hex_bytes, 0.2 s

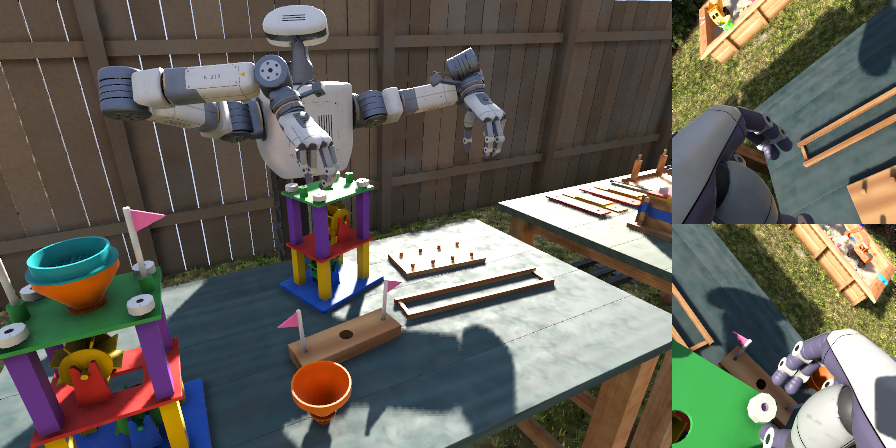R -46 229 767, 0 100 0, 67 1 -74, 36, tips 15 21 124, 24 72 125, 6 72 125, -10 40 64, -22 39 59. L 357 227 980, 0 100 0, -39 0 92, 60, tips 15 -9 124, 24 -84 125, 6 -84 125, -10 -40 66, -22 -40 59. Base. Camera 529, -1 40 92, 100 4 0

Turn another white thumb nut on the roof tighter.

7F27997C67FE7F75779FA80080080080080080080080080080080080C800800800800800800800800800603800800800800800800800800800800800800800800800800800800
